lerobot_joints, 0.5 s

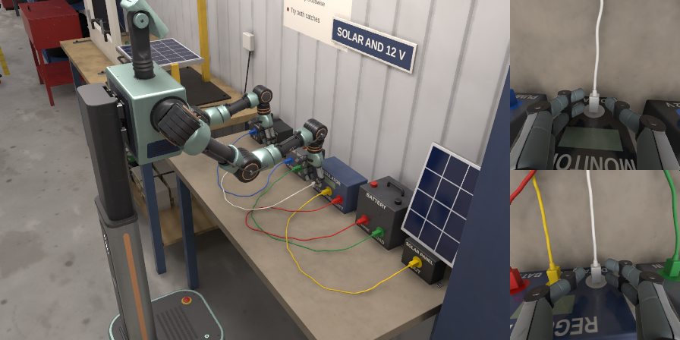R joints 40 -7 64 -2 -99 -87, 635 -162 934, 8 6 -99, -1 100 6, 28, tips 0 -23 145, 12 22 146, -12 22 146. L joints 40 -2 65 1 -100 -89, 634 205 935, 7 -5 -100, 2 100 -5, 29, tips 0 23 146, 12 -22 147, -12 -22 147. Torso joints 795. Base. Camera -341 -1454 1964, 41 75 -52, 87 -48 -1
{"right_j1.pos": 40.4, "right_j2.pos": -7.2, "right_j3.pos": 63.5, "right_j4.pos": -2.2, "right_j5.pos": -99.1, "right_j6.pos": -86.6, "right_grip.pos": 22, "right_thumb_x.pos": 0.0, "right_thumb_y.pos": -23.2, "right_thumb_z.pos": 145.2, "right_index_x.pos": 11.5, "right_index_y.pos": 22.0, "right_index_z.pos": 146.4, "right_middle_x.pos": -11.5, "right_middle_y.pos": 22.1, "right_middle_z.pos": 146.5, "left_j1.pos": 40.2, "left_j2.pos": -2.4, "left_j3.pos": 64.6, "left_j4.pos": 1.0, "left_j5.pos": -100.3, "left_j6.pos": -89.2, "left_grip.pos": 23, "left_thumb_x.pos": 0.0, "left_thumb_y.pos": 23.4, "left_thumb_z.pos": 145.6, "left_index_x.pos": 11.5, "left_index_y.pos": -22.4, "left_index_z.pos": 146.9, "left_middle_x.pos": -11.5, "left_middle_y.pos": -22.3, "left_middle_z.pos": 146.9, "t1.pos": 795.0, "forward.pos": 0.0, "left.pos": 0.0, "turn_left.pos": 0.0}

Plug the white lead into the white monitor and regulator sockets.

{"right_j1.pos": 24.6, "right_j2.pos": -8.2, "right_j3.pos": 98.8, "right_j4.pos": -6.4, "right_j5.pos": -110.8, "right_j6.pos": -90.7, "right_grip.pos": 22, "right_thumb_x.pos": 0.0, "right_thumb_y.pos": -22.8, "right_thumb_z.pos": 145.2, "right_index_x.pos": 11.5, "right_index_y.pos": 22.0, "right_index_z.pos": 146.3, "right_middle_x.pos": -11.5, "right_middle_y.pos": 21.7, "right_middle_z.pos": 146.6, "left_j1.pos": 24.8, "left_j2.pos": -2.9, "left_j3.pos": 99.1, "left_j4.pos": -1.3, "left_j5.pos": -111.8, "left_j6.pos": -90.2, "left_grip.pos": 21, "left_thumb_x.pos": 0.0, "left_thumb_y.pos": 23.0, "left_thumb_z.pos": 145.9, "left_index_x.pos": 11.5, "left_index_y.pos": -22.0, "left_index_z.pos": 147.1, "left_middle_x.pos": -11.5, "left_middle_y.pos": -21.9, "left_middle_z.pos": 147.2, "t1.pos": 794.9, "forward.pos": 0.0, "left.pos": 0.0, "turn_left.pos": 0.0}
